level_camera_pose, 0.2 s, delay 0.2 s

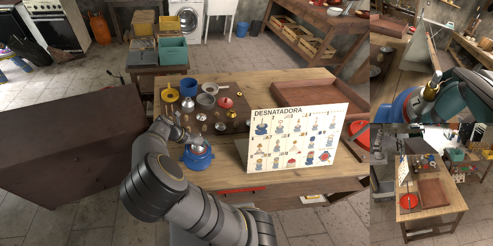R 60 604 418, 18 90 40, 92 -2 -38, 50, tips 13 -3 104, 12 82 105, 5 37 62. Base. Head -6 49. Camera 741, 0 75 66, 100 0 0
R515651354518590540592498462050t500500500i500500500m500500500 B500500500 E500500

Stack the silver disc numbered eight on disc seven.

R515638355518590540592498462049
